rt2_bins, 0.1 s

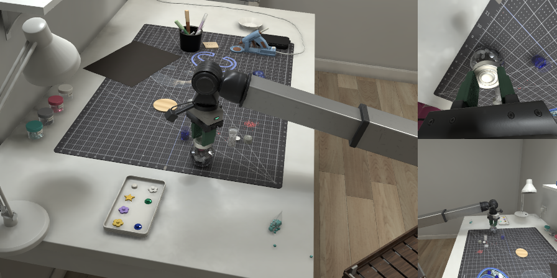R 666 765 92, 0 0 -100, 100 6 0, 34. Camera -242 1447 896, 64 -50 -58, -57 -82 6

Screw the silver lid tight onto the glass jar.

0 129 128 128 128 127 110 163
